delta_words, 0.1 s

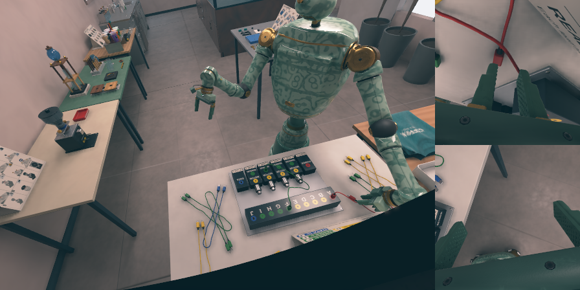R -170 677 882, -30 91 -29, -70 0 72, 110. L 571 932 428, -33 86 40, -75 1 -66, 26. Base. Camera 985, -9 73 68, 99 13 0

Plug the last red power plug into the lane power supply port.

R right 0 L left 1 down 4 away 4 B500500500
